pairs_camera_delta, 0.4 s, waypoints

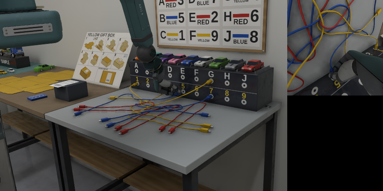R 143 -14 1325, 89 40 22, -42 49 76, 0, tips 17 39 124, 15 60 126, 7 45 62. Base. Camera 407, -7 -96 -28

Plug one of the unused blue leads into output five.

position x=+5 y=-2 z=+3 rotation rx=-4.8 ry=-4.0 rz=-1.2 thumb thumb_x=+0 thumb_y=+11 thumb_z=-4 index index_x=+2 index_y=-13 index_z=-5 middle middle_x=+0 middle_y=+0 middle_z=+0 | base forward=+0 left=+0 turn_left=+0.0
